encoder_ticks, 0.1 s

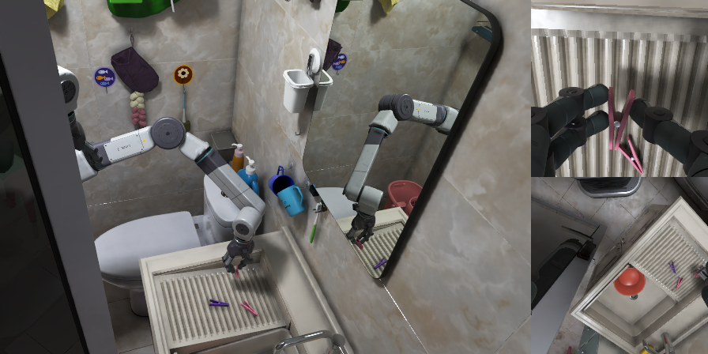R joints 160 5 -81 71 149 -115 -4, 335 63 652, 0 0 -100, 0 100 0, 126, tips 0 -75 146, 12 74 147, -12 74 147. L joints -49 138 14 74 -41 57 42, 600 435 79, -7 -3 -100, 71 70 -7, 14, tips 0 16 146, 12 -16 147, -12 -15 147. Torso joints 223. Camera 965 -462 1348, -25 72 -65, 90 42 12
3865,2108,1125,2858,3740,737,1998,126,0,-75,146,12,74,147,-12,74,147,1490,3623,2208,2885,1579,2701,2531,14,0,16,146,12,-16,147,-12,-15,147,223

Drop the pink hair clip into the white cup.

3867,2106,1126,2854,3740,735,1998,126,0,-75,146,12,74,147,-12,74,147,1580,3594,2223,2930,1499,2747,2539,0,0,12,144,12,-11,146,-12,-12,145,221
